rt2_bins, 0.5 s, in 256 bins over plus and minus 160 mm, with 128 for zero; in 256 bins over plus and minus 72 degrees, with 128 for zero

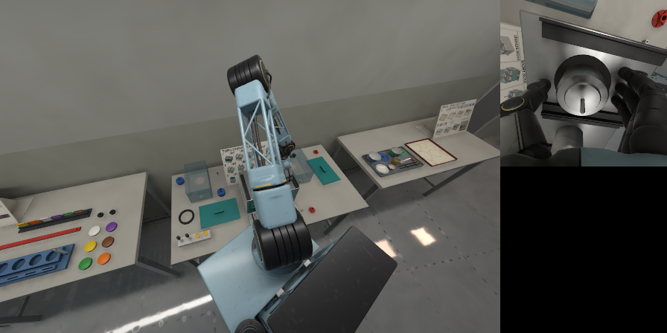R 416 -428 223, -2 -1 -100, -98 22 1, 120, tips 0 -73 176, 30 69 178, 0 70 178, -30 69 178. Base. Camera 0 156 1157, 49 -39 -78, -62 -79 0

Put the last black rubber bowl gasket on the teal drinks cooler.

0 129 133 152 128 128 130 54 128 129 128 128 128 128 128 128 128 128 128 128 128 128 128
